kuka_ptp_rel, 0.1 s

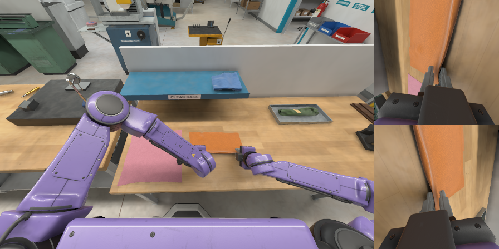R joints 68 85 78 142 -140 -70 10, 414 -269 27, 61 -1 -79, 79 -2 61, 16. L joints 104 -3 56 112 -102 -84 61, 418 -58 28, 61 -2 -79, -79 2 -61, 16. Torso joints 764. Base. Head 0 52. Camera 125 0 633, 62 0 -79, 0 -100 0

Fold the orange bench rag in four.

R: PTP_REL {A1 1.50, A2 0.12, A3 1.19, A4 0.13, A5 6.71, A6 -1.86, A7 -2.44}
L: PTP_REL {A1 0.04, A2 1.33, A3 1.53, A4 0.21, A5 2.48, A6 0.29, A7 -2.61}
